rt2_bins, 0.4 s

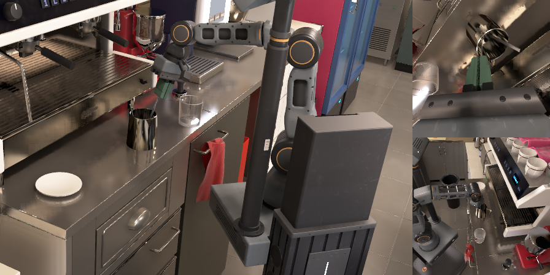R 262 352 1176, -2 31 -95, -26 92 30, 2. Camera -1262 806 1823, 83 -33 -44, -32 -94 10

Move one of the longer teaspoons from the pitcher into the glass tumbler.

0 133 104 176 131 118 128 255
